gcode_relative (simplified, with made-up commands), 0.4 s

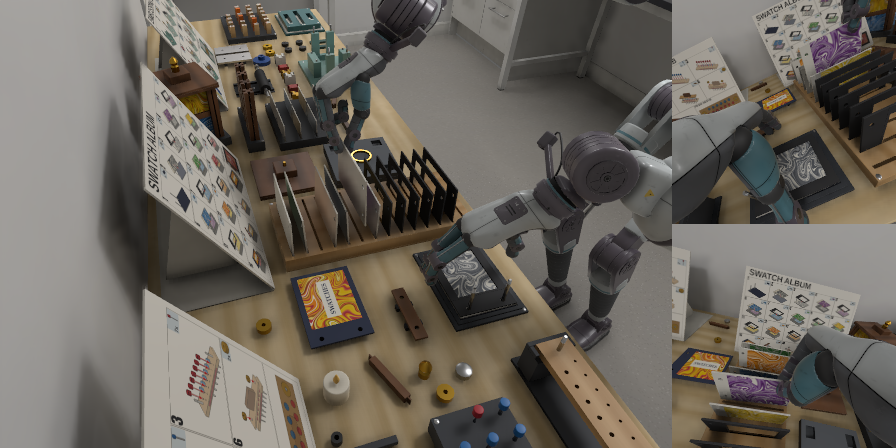R 898 -77 169, 12 28 -95, 93 -37 1, 0, tips 21 49 153, 25 66 155, 9 56 78. L 790 195 54, -1 -17 -99, -99 16 -2, 119, tips 21 23 146, 30 -138 149, 6 -139 150. Base. Camera 1244 590 650, -33 -66 -67, -89 45 -1

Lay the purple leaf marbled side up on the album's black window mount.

T1 G91 G1 X-1.9 Y18.1 Z64.2 A1.2 B6.2 C0.0 S0.6
T2 G91 G1 X-0.6 Y0.4 Z55.7 A-0.1 B-14.9 C1.1 S119.0
